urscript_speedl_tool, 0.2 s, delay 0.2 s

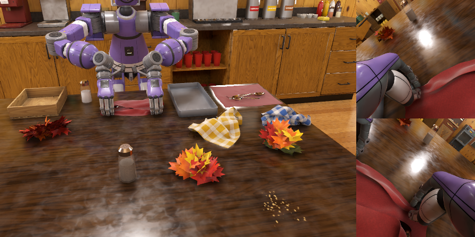R -288 493 1079, 0 100 -1, 18 -1 -98, 9, tips 16 36 124, 21 60 125, 4 61 125, -13 61 122. L -107 495 1084, 0 100 -1, -18 1 98, 0, tips 16 -43 121, 20 -58 123, 4 -58 124, -12 -57 122. Base. Camera 1258, 0 44 90, 100 0 0

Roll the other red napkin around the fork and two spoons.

speedl(in_tool([0.000, 0.000, 0.000, 0.00, 0.00, 0.00]), a=5) # right
rq_move(224) # right
set_thumb([0.003, 0.018, -0.004]) # right
set_index([-0.001, -0.009, 0.000]) # right
set_middle([0.000, -0.005, 0.000]) # right
set_ring([0.000, -0.014, 0.000]) # right
speedl(in_tool([0.000, 0.000, 0.000, 0.00, 0.00, 0.00]), a=5) # left
rq_move(253) # left
set_thumb([0.000, 0.004, 0.003]) # left
set_index([0.000, 0.000, 0.000]) # left
set_middle([0.000, 0.000, 0.000]) # left
set_ring([0.000, 0.007, 0.000]) # left
set_base([0.000, 0.000, 0.00])
